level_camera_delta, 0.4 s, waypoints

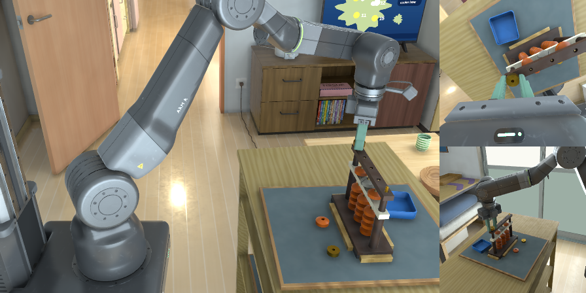R 343 529 926, 0 100 0, -30 0 -95, 28. Base. Camera 1534, 0 51 86, 100 0 0

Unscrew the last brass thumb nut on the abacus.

R500500500500432499511 B500500500
